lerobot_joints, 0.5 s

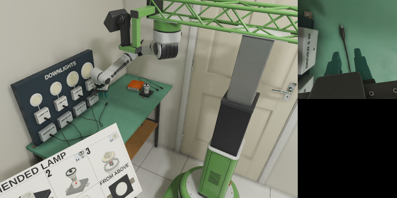R joints 38 74 -120 111 53 -86 149, 795 26 118, 13 -31 -94, -91 -42 1, 28. Torso joints 592. Base. Camera -165 960 961, 44 -71 -55, -84 -54 2
{"j1.pos": 38.3, "j2.pos": 74.2, "j3.pos": -120.3, "j4.pos": 110.5, "j5.pos": 53.1, "j6.pos": -85.9, "j7.pos": 148.9, "grip.pos": 29, "t1.pos": 591.9, "forward.pos": 0.0, "left.pos": 0.0, "turn_left.pos": 0.0}

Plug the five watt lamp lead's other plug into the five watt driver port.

{"j1.pos": 39.2, "j2.pos": 64.9, "j3.pos": -120.0, "j4.pos": 101.2, "j5.pos": 46.5, "j6.pos": -86.8, "j7.pos": 150.0, "grip.pos": 29, "t1.pos": 591.0, "forward.pos": -0.1, "left.pos": 0.0, "turn_left.pos": 0.0}
